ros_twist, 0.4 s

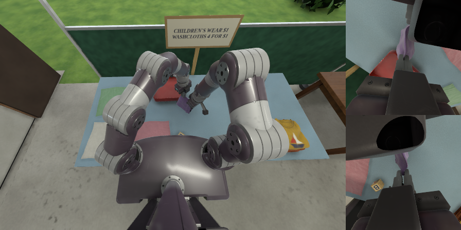R 377 -141 172, 20 5 -98, 57 -82 7, 8. L 462 -89 172, -1 -10 -99, -56 82 -8, 3. Base. Camera 2 -2 846, 42 -1 -91, -3 -100 0

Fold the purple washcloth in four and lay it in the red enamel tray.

right_twist: {linear: {x: 0.095, y: 0.039, z: 0.032}, angular: {x: -0.13, y: -0.14, z: 0.64}}
right_gripper: {position: 0.006}
left_twist: {linear: {x: 0.051, y: 0.097, z: 0.033}, angular: {x: -0.10, y: -0.14, z: 0.63}}
left_gripper: {position: 0.000}
cmd_vel: {linear: {x: 0.000, y: 0.000}, angular: {z: 0.000}}
